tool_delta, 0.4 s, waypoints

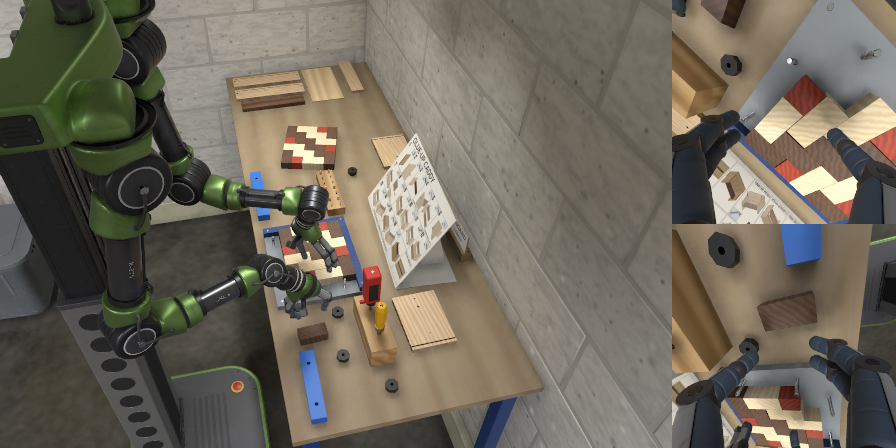R -69 1253 965, 13 98 15, -98 15 -12, 55, tips 0 -37 145, 12 36 147, -12 36 147. L -53 1245 1138, 25 96 -15, -72 29 63, 96, tips 0 57 145, 12 -56 147, -12 -56 147. Base. Camera 1345, 0 69 72, 100 0 0

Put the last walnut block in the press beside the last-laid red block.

R616493463489512513501t500500500i500501500m500501500 L585443518506503426499t500500500i500500500m500500500 B500500500
